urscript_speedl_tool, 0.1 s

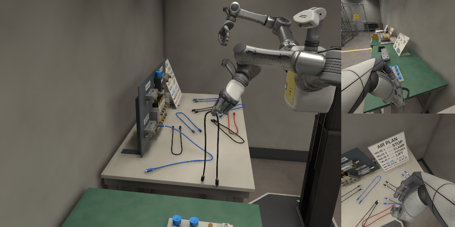R 357 294 2021, 0 66 -75, -51 64 57, 24, tips 15 30 134, 25 71 135, 6 70 135, -11 71 131. L 159 420 1056, -55 83 9, 17 0 99, 0, tips 18 -40 123, 19 -58 125, 7 -49 68, -11 -47 60. Base. Camera 759, 0 37 93, 100 0 0

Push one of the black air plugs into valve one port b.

speedl(in_tool([0.000, 0.000, 0.000, 0.00, 0.00, 0.00]), a=5) # right
rq_move(196) # right
set_thumb([0.000, 0.000, 0.000]) # right
set_index([0.000, 0.000, 0.000]) # right
set_middle([0.000, 0.000, 0.000]) # right
set_ring([0.000, 0.000, 0.000]) # right
speedl(in_tool([0.000, 0.000, 0.000, 0.00, 0.00, 0.00]), a=5) # left
rq_move(254) # left
set_thumb([0.000, 0.000, 0.000]) # left
set_index([0.000, 0.000, 0.000]) # left
set_middle([0.000, 0.000, 0.000]) # left
set_ring([0.000, 0.000, 0.000]) # left
set_base([0.000, 0.000, 0.00])
